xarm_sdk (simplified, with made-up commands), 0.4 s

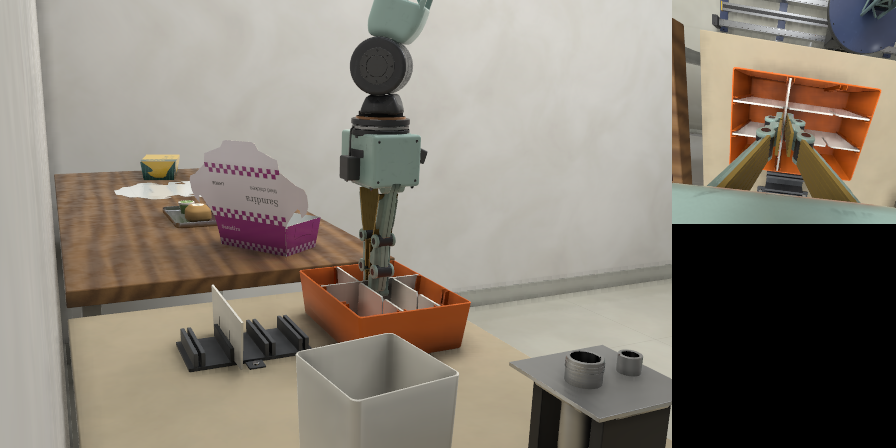R 569 -429 71, 0 0 -100, 0 100 0, 6. Camera 1046 491 396, -39 -89 -22, -92 40 1
arm.set_servo_cartesian([568.7, -428.9, 70.8, -179.7, 0.0, 179.8])
arm.set_gripper_position(29)

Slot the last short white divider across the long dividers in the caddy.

arm.set_servo_cartesian([568.8, -428.9, 72.8, -179.7, -0.2, 179.9])
arm.set_gripper_position(87)
